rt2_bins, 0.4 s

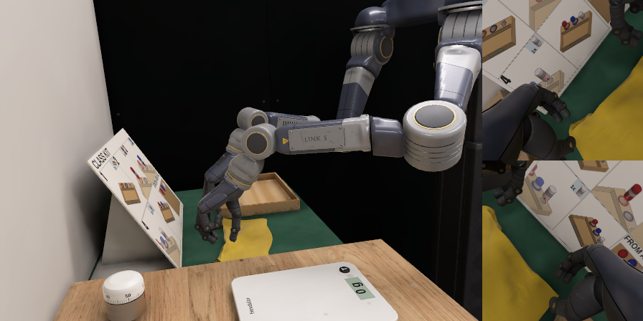R 598 -15 62, -6 -1 -100, 98 19 -6, 28, tips 15 25 125, 24 68 125, 6 68 125, -10 40 66, -21 39 60. L 625 176 61, -6 2 -100, -93 36 6, 28, tips 14 -25 124, 24 -68 125, 6 -68 125, -10 -40 66, -21 -39 59. Base. Camera 681 945 422, -14 -96 -24, -99 16 -7

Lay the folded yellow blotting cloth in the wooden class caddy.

0 130 129 99 127 126 113 179 128 128 128 128 128 128 128 128 128 128 128 128 128 128 128 132 125 98 128 129 119 181 128 128 128 128 128 128 128 128 128 128 128 128 128 128 128 128 128 128
